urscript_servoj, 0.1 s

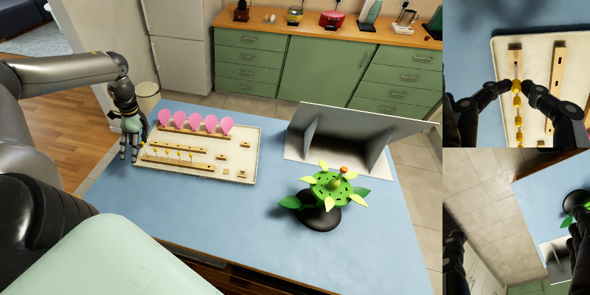R joints -12 146 20 102 -73 52 37, 463 -375 482, 0 0 -100, 0 100 0, 126, tips 0 -75 145, 23 74 147, 0 74 147, -23 74 147. L joints 103 79 -123 79 -71 6 -74, 431 618 109, -1 0 -100, 97 26 -1, 8, tips 0 14 144, 23 -89 140, 0 -12 146, -23 -88 140. Torso joints 851. Base. Head 34 48. Camera 120 45 716, 56 37 -74, 55 -83 0
servoj([-0.2009, 2.5482, 0.3415, 1.7871, -1.2716, 0.9152, 0.6485]) # right
rq_move(0) # right
set_thumb([0.000, -0.075, 0.145]) # right
set_index([0.023, 0.074, 0.147]) # right
set_middle([0.000, 0.074, 0.147]) # right
set_ring([-0.023, 0.074, 0.147]) # right
servoj([1.8049, 1.3737, -2.1549, 1.3825, -1.2341, 0.1118, -1.2948]) # left
rq_move(238) # left
set_thumb([0.000, 0.014, 0.144]) # left
set_index([0.023, -0.089, 0.140]) # left
set_middle([0.000, -0.012, 0.146]) # left
set_ring([-0.023, -0.088, 0.140]) # left
set_torso([0.851])
set_base([0.000, 0.000, 0.0000])
set_head([0.5851, 0.8334])

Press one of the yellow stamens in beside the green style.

servoj([1.8036, 1.3717, -2.1551, 1.3806, -1.2343, 0.1126, -1.2940]) # left
rq_move(255) # left
set_thumb([0.000, 0.008, 0.142]) # left
set_index([0.023, -0.086, 0.141]) # left
set_middle([0.000, -0.003, 0.142]) # left
set_ring([-0.023, -0.090, 0.140]) # left
set_base([0.000, 0.000, 0.0003])
set_head([0.5867, 0.8333])
